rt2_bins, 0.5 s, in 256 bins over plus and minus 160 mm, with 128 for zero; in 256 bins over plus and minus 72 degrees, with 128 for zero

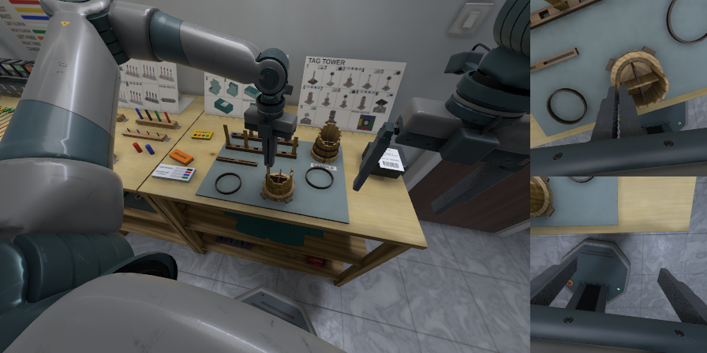R 399 -130 245, 0 0 -100, 0 -100 0, 128. L 503 167 125, -1 0 -100, -2 -100 0, 4. Base. Camera 127 29 521, 60 24 -76, 37 -93 0

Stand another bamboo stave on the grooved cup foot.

0 128 128 128 128 128 128 0 128 128 122 128 128 128 254 128 128 128
